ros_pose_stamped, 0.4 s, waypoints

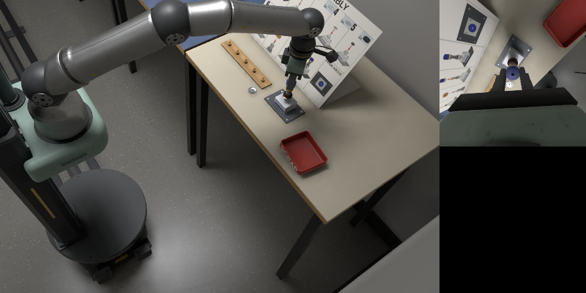R 672 -260 120, 0 0 -100, -78 -62 0, 28. Base. Camera 6 -800 1030, 33 43 -84, 84 -55 5
pose: {position: {x: 0.6724, y: -0.2604, z: 0.1197}, orientation: {x: 0.901, y: -0.434, z: 0.001, w: 0.002}}
gripper: {position: 0.0284}
base: {forward: 0.0000, left: 0.0000, turn_left: 0.000}

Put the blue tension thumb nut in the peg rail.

pose: {position: {x: 0.6718, y: -0.2604, z: 0.1190}, orientation: {x: 0.938, y: -0.346, z: 0.001, w: 0.001}}
gripper: {position: 0.0000}
base: {forward: -0.0001, left: 0.0002, turn_left: 0.000}
